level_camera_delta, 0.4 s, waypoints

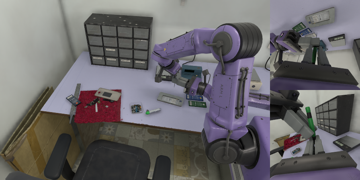R 207 610 759, -85 0 52, 52 0 85, 8. L 203 575 751, 45 81 38, -65 0 76, 21. Camera 756, 0 67 74, 100 0 0

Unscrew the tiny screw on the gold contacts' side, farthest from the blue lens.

R500500500500500500492 L506501504462500545500
